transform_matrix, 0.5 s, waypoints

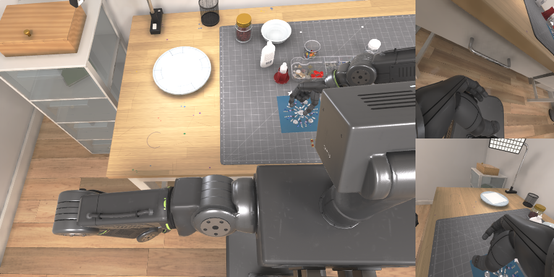R 405 -26 936, -38 28 -88, 66 75 -5, 21, tips 12 16 104, 13 62 105, 6 37 63, -8 34 56, -18 33 50. L 122 290 699, -20 -94 -29, -75 -4 65, 47, tips 13 -9 104, 18 -69 106, 3 -69 105, -11 -70 102, -23 -71 92. Camera -48 174 1706, 42 9 -90, 1 -100 -9
right matrix: -0.645 0.661 -0.384 0.405 0.600 0.749 0.281 -0.026 0.474 -0.049 -0.879 0.936; gripper: 0.021; thumb: 0.012 0.016 0.104; index: 0.013 0.062 0.105; middle: 0.006 0.037 0.063; ring: -0.008 0.034 0.056; little: -0.018 0.033 0.050
left matrix: 0.627 -0.754 -0.196 0.122 -0.346 -0.044 -0.937 0.290 0.698 0.655 -0.288 0.699; gripper: 0.047; thumb: 0.013 -0.009 0.104; index: 0.018 -0.069 0.106; middle: 0.003 -0.069 0.105; ring: -0.011 -0.070 0.102; little: -0.023 -0.071 0.092

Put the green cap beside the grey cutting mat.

right matrix: -0.645 0.660 -0.385 0.405 0.599 0.749 0.282 -0.026 0.474 -0.049 -0.879 0.936; middle: 0.006 0.036 0.063; ring: -0.009 0.034 0.055; little: -0.017 0.033 0.050
left matrix: 0.874 -0.475 -0.103 0.124 -0.389 -0.558 -0.733 0.361 0.291 0.680 -0.673 0.542
